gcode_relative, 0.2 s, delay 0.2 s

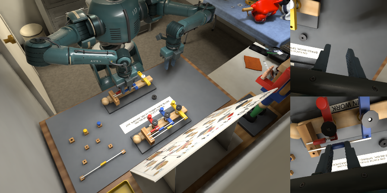R 381 -165 973, 0 0 -100, 1 100 0, 25. L 400 90 1018, 1 0 -100, 1 100 0, 33. Base. Camera 895 -431 1699, -48 36 -80, 58 82 2

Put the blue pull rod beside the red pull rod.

T1 G91 G1 X0.0 Y0.0 Z-3.1 A0.0 B0.0 C0.0 S0.0
